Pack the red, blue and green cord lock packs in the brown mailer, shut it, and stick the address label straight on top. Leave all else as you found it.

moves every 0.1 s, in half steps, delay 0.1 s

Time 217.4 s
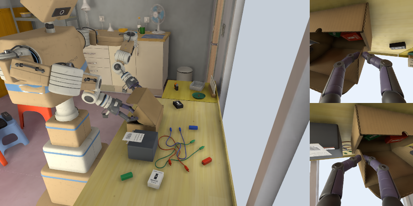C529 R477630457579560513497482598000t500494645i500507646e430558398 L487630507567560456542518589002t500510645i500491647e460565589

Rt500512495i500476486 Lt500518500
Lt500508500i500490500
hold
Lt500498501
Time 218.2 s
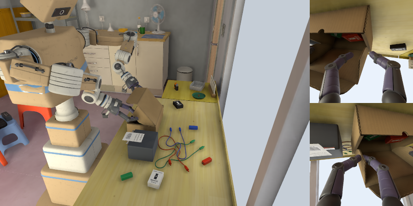C529 R477630457579560513497482598000t500493645i500507646e430558398 L486630507564562454543521588039t500528646i500472647e459565591

L473504521491516528500
L484500535487518531500
L498496555486520533500
L510492576484524535500
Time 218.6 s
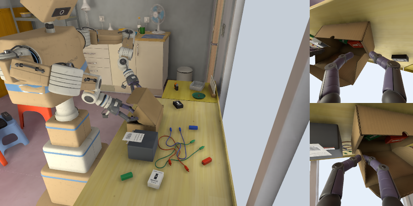C529 R477630457579560513497482598000t500493645i500507646e430558398 L482632513545569444547535581039t500528646i500472647e455564603

L517482574487530531500
L520470553495540519500
L519460525505548505500
L519452503513554494500
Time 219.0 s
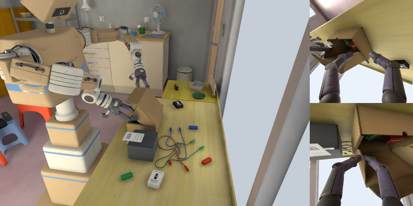C529 R477630458579560513497482598000t500493645i500507646e430558398 L485628526518571432557549566039t500528646i500472647e445560619

L518448489518558487500
L518448485520558484500
L515448481519558482500e536434418
L511450472517558483500
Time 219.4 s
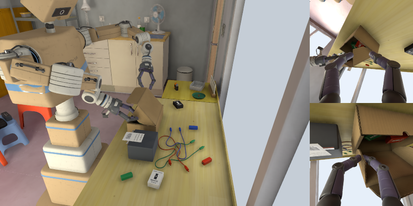C529 R477630458579560513497482598000t500494645i500507646e430558399 L489618524498579438584536542039t500528646i500472647e451550610

L502456457518556485500
L494464444518554485500
L488470435516548485500
L484476434514540487500
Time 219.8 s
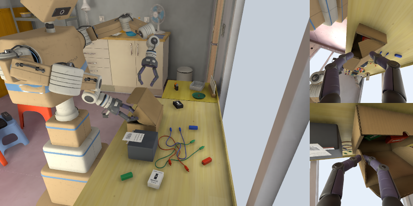C529 R477630458579560513497482598000t500494645i500507646e430558399 L489610515485586452597522508039t500528646i500472647e457538590

L481482430512536490500
L480488420510532490500
L478494414507526493500
L480500420503514495500
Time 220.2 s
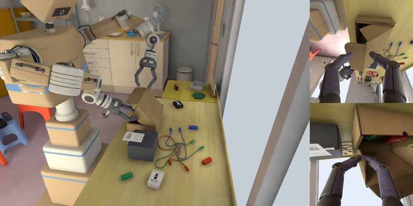C529 R477630458579560513497482598000t500494645i500507646e430558399 L485607500480591464598515485039t500528646i500472647e457532568

Ri500475485 L482506432502506498500
L485512440
L488516455
L491516473
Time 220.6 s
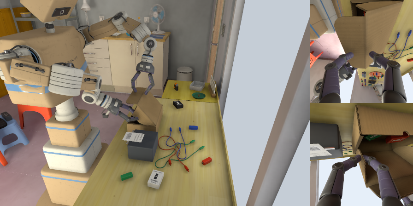C529 R477630457579560513497482598000t500494645i500507646e430558399 L482609486480592466597514480039t500528646i500472647e455533552

L494512489
hold
hold
hold
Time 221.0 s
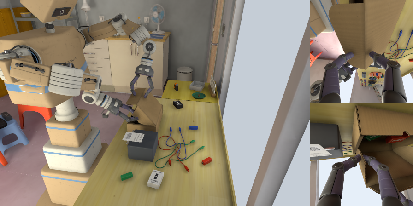C529 R477630457579560513497482598000t500493645i500507646e430558398 L482611483480592466597514480039t500528646i500472646e454536549

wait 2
L499500504
hold
L497500505
hold
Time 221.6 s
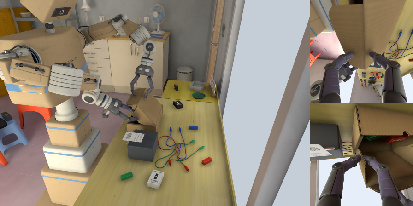C529 R477630457579560513497482598000t500493645i500507646e430558398 L482612483480592466597514480040t500528646i500472646e454536549

hold
Rt500509496i500479488
Rt500503499i500492496
Rt500499500i500501500
Rt500497500i500503500
Rt500495500i500504500
Rt500484500i500514499 Li500501501
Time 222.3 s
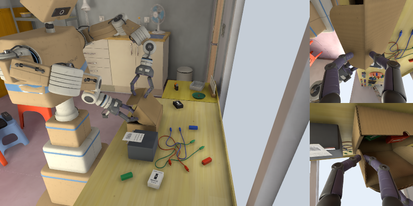C529 R477630457579560513497482598002t500492645i500510647e430558398 L482612483480592466597514481039t500528646i500472646e454536549

Ri500513500
Rt500491500
hold
Ri500501500
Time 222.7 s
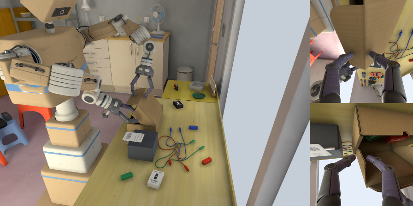C529 R477630457579560513497482598029t500477645i500522646e430558398 L482612483480592466597514481039t500528646i500472647e454536549

hold
R492498503501496504500 Li500500499
R487500504505494507500
R476500504511490514500
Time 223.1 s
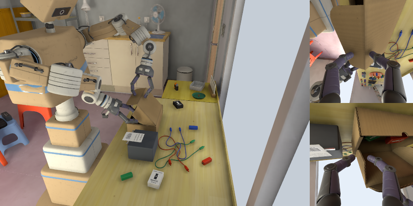C529 R477631458577561515496482598030t500477645i500523646e430557398 L482612483480592466597514480039t500528646i500472647e454536549

R468500504516484520500e459492440
R468496492520482523500e440492426
R473490476522482522500e426496418
R477480453526482522500e406492409
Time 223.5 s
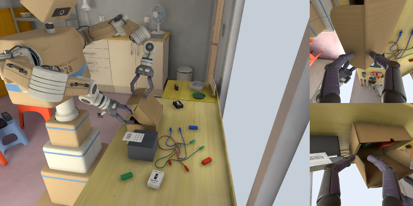C529 R471631457566569530490469595030t500477645i500523646e422556387 L482612483480592466597514481039t500528646i500472646e454536549

R480476436529482523500
R494474434527484524500
R508480444524488522500
R534486461519492517500
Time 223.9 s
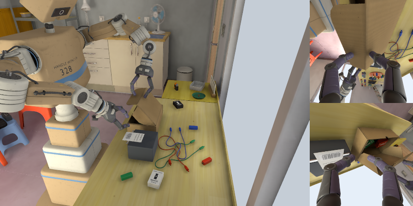C529 R468627445551570550486450585030t500477645i500523646e403554371 L482612483480592466597514480039t500528646i500472646e455536549

R559492477513494514500
R581498489508496513500 Li500500501
R596500493509498515500
R605500497511500514500e582506562 Li500500501
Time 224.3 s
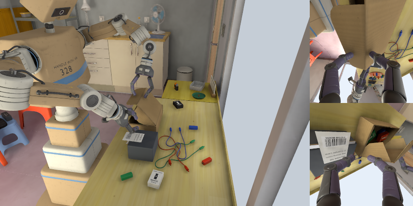C529 R482626440541570558488441580030t500477645i500523646e405554372 L482612483480592466597514481039t500528646i500472647e455536549

R604500504508500513500
R594504524508500511500
R580506547508500509500
R559510567505502507500
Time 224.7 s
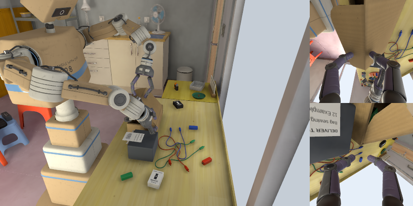C529 R502628443533569564493434575030t500477645i500523646e422556387 L482612483480592466597514481039t500528646i500472647e455536549

R541510580503502506500
R522518577 Li500500499
R508526568500502502500
R497532549
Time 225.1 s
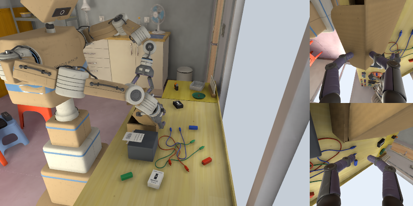C529 R510631458530569566496432573030t500477645i500523646e432561403 L482612483480592466597514480039t500528646i500472647e454536549

R490532532
R484532521
R483532517
R484526513
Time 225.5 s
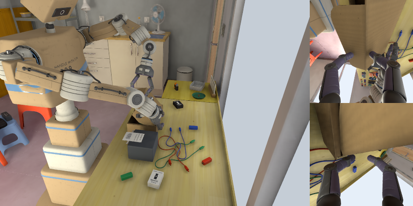C529 R509639464531569566497432573030t500477645i500523646e434566407 L482612483480592466597514480039t500528646i500472646e454536549

R486520513
hold
R495500505 Li500500501
hold
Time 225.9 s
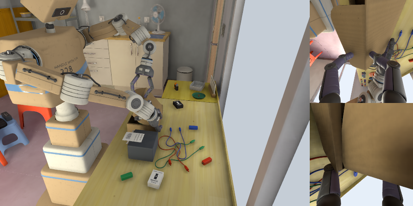C529 R507642466531569565497432573030t500477645i500523646e433569407 L482612483480592466597514481039t500528646i500472646e454536549

hold
Rt500500501
hold
hold
R496496503
hold
Li500499500
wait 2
R498498500502500500500 L495502505499500494500
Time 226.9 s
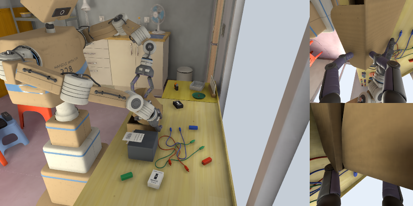C529 R507642466531569565497432573030t500476646i500523646e433569407 L482612483480592466597514480040t500528646i500472647e454536549

L491508506498500486500
R496498501 L487514506495500474500
L483518505492500465500
L481522506491500459500i500501500e507490548
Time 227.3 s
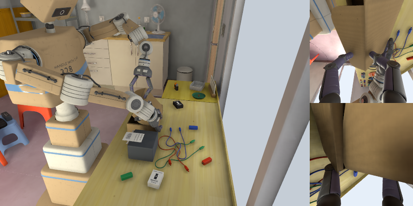C529 R507643466531568566497431572030t500477646i500523646e433570407 L481614484488593465598505480040t500528646i500471647e456535555

L483524505491500459500e504496532
L487528504493498461500
L490530502494498465500
Rt500500499 L496528501495500472500
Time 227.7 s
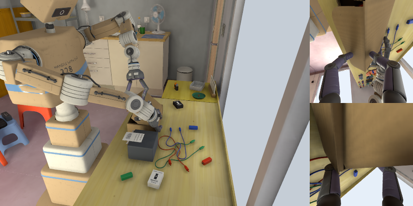C529 R507643466531568566497431573030t500477646i500523646e433570407 L478619484515590459595476481040t500528646i500471647e457534563

L502528500494500481500i500502500
L506528501498500488500
L508528501
L506526501499500494500
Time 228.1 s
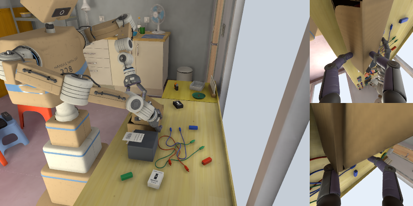C529 R507643466531568566497431573030t500476646i500523646e433570407 L479625484528586456591462482040t500528646i500471647e458537563

L500526502499500492500i500503500
Rt500500501 L494524503498500490500i500504500
Ri500501501 L492520501498500490500t500501500i500505500
L496512501
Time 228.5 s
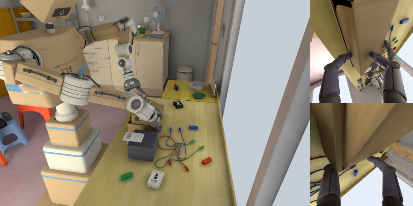C529 R507643466531568566497431573030t500476646i500522646e433570407 L479630484531584455589457482042t500528646i500470647e459541562

Rt500501500 Li500506499
hold
hold
R502492500 L503500504501500506500t500503500i500502499
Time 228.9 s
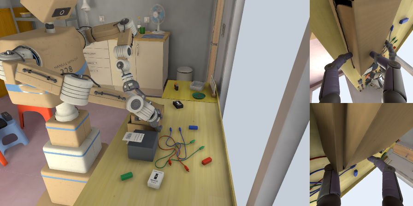C529 R507643466531568566497431572030t500476646i500522647e433570407 L478632484534583455588455482042t500529646i500470647e459542562

R509484494 L505500507502502514500t500504500
R515470483500502500500i500501500 L503500508505502526500
R515456471 L497502507508500535500i500498500
R502444465502506500500 L494504503509500539500
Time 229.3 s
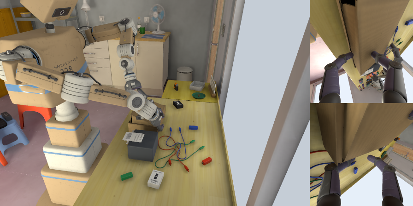C529 R510639463531568566498431572030t500477646i500523647e434569408 L478632485523587457592466481044t500533646i500472646e460542563

R481444465507510503500e479464449 L494506501507500537500i500497501
R451448464515522505500 L494510501506500533500t500499500
R425454465524532508500 L494514501505500526500i500499500
R406460466530540509500 L494518501504500520500t500497500
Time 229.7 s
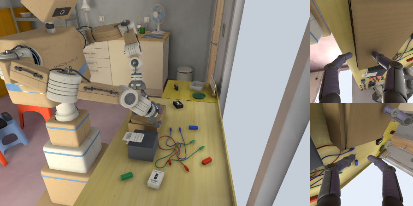C529 R505628456537565567508426567030t500477646i500523647e428562396 L477634485501592461598491480048t500534646i500469647e460545561

R401466469532542510500 L496516503502500514500
R396476466535544512500i500499500 L496512503t500497500
R398488462537544512500e386526429 L496502503
R404506454536544510500e391522447 L496496503502500502500
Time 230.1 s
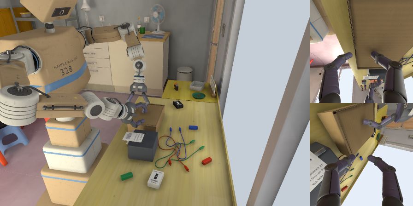C529 R485622448554552566531415543030t500477646i500523647e406566373 L477636485494592462598499480047t500533646i500469647e460548559

R411524447534544510500e393526460 L499484504
R423540445532540510500 L501462506498502500500t500498499
R435550445528536509500 L508444511494504499500t500500499
R446550451523530506500 L525438528487506496500t500501500
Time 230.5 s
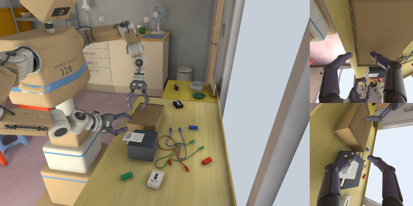C529 R468628436570542558546412509030t500477646i500523647e384570364 L477632486493592462598499479044t500530646i500469647e460546559

R458542459517524505500 L542440543481510493500
R471528473511516504500 L557444555474514490500e500486579
R481516485506510501500 L561450558470516489500e497496576
R491506494504506499500 L556456553472514491500
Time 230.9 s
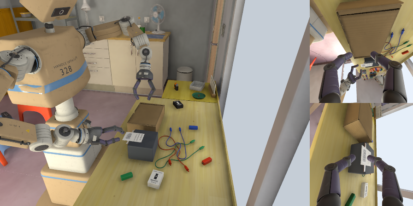C529 R461636428577539551549413492029t500477646i500523647e374573363 L487620494494586449595490472046t500531646i500469647e460541573

L544466543478512492500
R498498500500500500500 L530474531485508495500
R498498502 L516484520489504496500
L508492511
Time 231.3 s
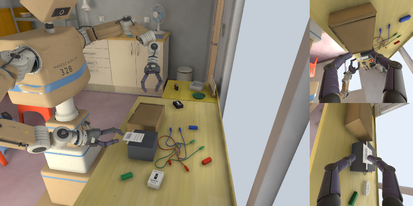C529 R460637427578538550549413490029t500477646i500523647e373574363 L495613502494578438592481467046t500531646i500469647e459541584

L501496506
hold
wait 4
R501498504
hold
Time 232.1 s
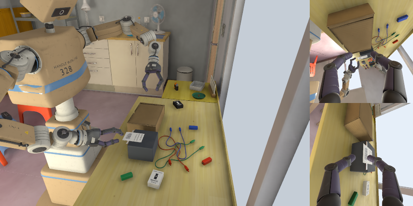C529 R460637427578538550549413490029t500477646i500523647e374574363 L496613502494577437592480467046t500531646i500469647e459542586

hold
hold
R505496507t500506500i500494500 Lt500488500i500512500
R516496511
R527496515t500506500i500494500 Lt500488500i500512500
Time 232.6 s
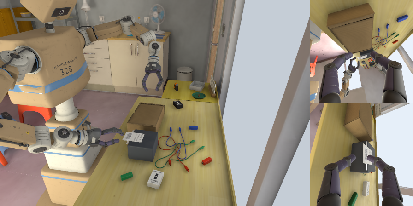C529 R461637428578538550549413490027t500478646i500522647e374574363 L496613502494577437592480467041t500529646i500471647e459542586

R531496517t500506500i500494500 Lt500498499i500504499
R525490514t500506500i500494500 Lt500493498i500511497
R514484508t500506500i500494500 Lt500498499i500503499
Rt500506500i500494500 Lt500492498i500510497
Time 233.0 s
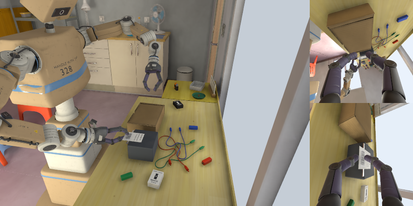C529 R467636430578538550549413490011t500487646i500514647e379576364 L496613502494577437592480467018t500518645i500483646e459542586

R498494500t500506500i500494500 Lt500500502i500499502
Rt500505500i500494500 Lt500498500i500504499
Rt500505498i500493497 Lt500503502i500496502
Rt500510495i500484492 Lt500501501
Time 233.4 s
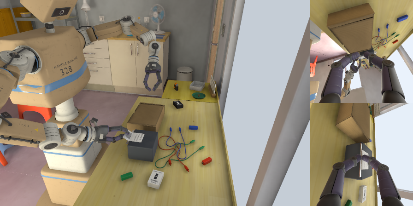C529 R468635430578538550549413490000t500493647i500508648e379576364 L496613502494577437592480467009t500514645i500488645e459542586

Rt500515491i500477486
Rt500516491i500476486 Li500499501
R498496502
R498488500
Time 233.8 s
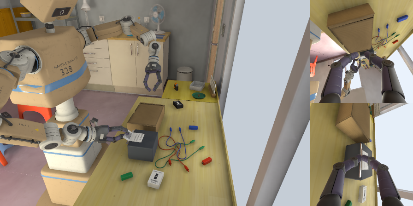C529 R468635431578538550549413490000t500495645i500506646e379576364 L496613502494577437592480467013t500515646i500485647e459542586

R500474500
R504456499
R506444501500500498500
R504450501499500496500
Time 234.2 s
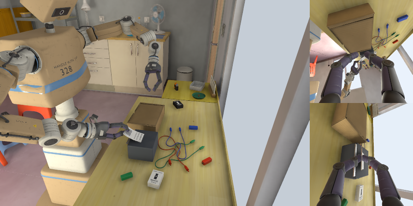C529 R469629430578538550549413490000t500495645i500506646e378574363 L496613502494577437592480467013t500515646i500486647e459542586

R503460504499500496500
R501466508499500494500
R501472518
R507480539499500496500e532504506
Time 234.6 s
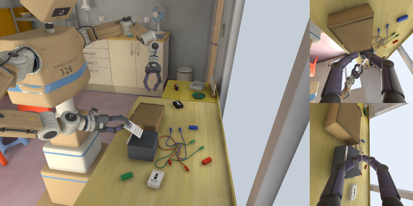C529 R470621431579536549546412490000t500495645i500506646e376571362 L496613502494577437592480467013t500515646i500486647e459542586

R516488566499500496500
R522500588499502496500
R524508601
R523510608500502498500
